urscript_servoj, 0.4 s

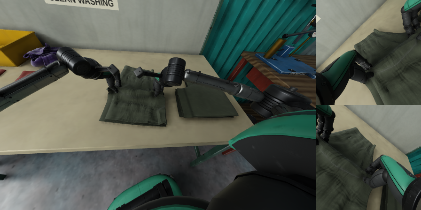R joints 58 65 -52 132 37 -87 80, 491 -218 869, 8 6 -99, 94 -34 6, 4, tips 16 31 124, 23 49 125, 4 50 125, -13 47 121, -28 88 110. L joints 83 25 -73 91 59 -60 29, 580 -56 869, 0 -10 -99, -79 61 -6, 4, tips 15 -30 125, 24 -49 125, 5 -50 126, -13 -48 122, -27 -49 109. Torso joints 185. Base. Head -26 40. Camera 161 -37 1224, 55 -33 -77, -43 -90 9
servoj([1.0183, 1.1342, -0.9150, 2.3054, 0.6420, -1.5154, 1.3900]) # right
rq_move(245) # right
set_thumb([0.016, 0.031, 0.124]) # right
set_index([0.023, 0.049, 0.125]) # right
set_middle([0.004, 0.050, 0.125]) # right
set_ring([-0.013, 0.047, 0.121]) # right
set_little([-0.028, 0.088, 0.110]) # right
servoj([1.4458, 0.4278, -1.2812, 1.5864, 1.0281, -1.0468, 0.5066]) # left
rq_move(243) # left
set_thumb([0.015, -0.030, 0.125]) # left
set_index([0.024, -0.049, 0.125]) # left
set_middle([0.005, -0.050, 0.126]) # left
set_ring([-0.013, -0.048, 0.122]) # left
set_little([-0.027, -0.049, 0.109]) # left
set_torso([0.185])
set_base([0.000, 0.000, 0.0000])
set_head([-0.4515, 0.6998])

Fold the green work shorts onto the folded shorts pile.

servoj([1.0678, 1.1260, -0.8725, 2.3157, 0.7093, -1.5737, 1.3631]) # right
rq_move(255) # right
set_thumb([0.017, 0.057, 0.115]) # right
set_index([0.019, 0.035, 0.118]) # right
set_middle([0.005, 0.043, 0.122]) # right
set_ring([-0.013, 0.047, 0.122]) # right
set_little([-0.027, 0.089, 0.110]) # right
servoj([1.5015, 0.4321, -1.2752, 1.5969, 1.0753, -1.0811, 0.5113]) # left
rq_move(255) # left
set_thumb([0.018, -0.061, 0.114]) # left
set_index([0.019, -0.034, 0.119]) # left
set_middle([0.005, -0.040, 0.121]) # left
set_ring([-0.012, -0.048, 0.122]) # left
set_little([-0.028, -0.049, 0.109]) # left
set_base([0.000, 0.000, 0.0001])
